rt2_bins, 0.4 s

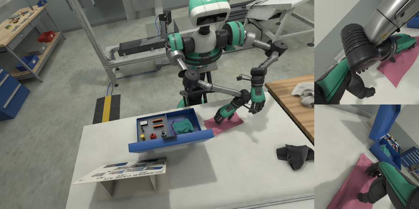R 507 25 882, 0 -1 -100, 24 -97 1, 64, tips 15 7 124, 21 86 126, 4 86 125, -13 87 122, -27 89 109. L 480 181 965, 1 0 -100, -98 20 -1, 60, tips 15 -9 124, 21 -84 125, 4 -84 126, -13 -84 121, -27 -87 109. Base. Camera 974 -364 1781, -62 -4 -78, 12 98 -14

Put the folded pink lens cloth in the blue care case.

0 128 127 123 128 128 128 86 128 128 128 128 128 128 128 128 128 128 128 128 128 128 128 128 128 128 128 128 128 97 128 128 128 128 128 128 128 128 128 128 128 128 128 128 128 128 128 128
